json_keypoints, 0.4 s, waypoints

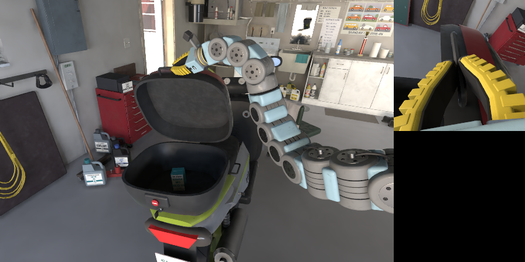R 851 -259 1447, 89 -15 -42, 13 -81 57, 2. Base. Camera 392 513 1659, 37 -80 -47, -90 -43 2
{"arm": {"points": [743.6, -240.5, 1497.8, 849.4, -249.6, 1441.0, 852.4, -267.6, 1453.8]}, "base": [0.0, 0.0, 0.000]}

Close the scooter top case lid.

{"arm": {"points": [730.1, -141.8, 1443.3, 837.7, -160.0, 1392.5, 840.8, -172.8, 1407.5]}}
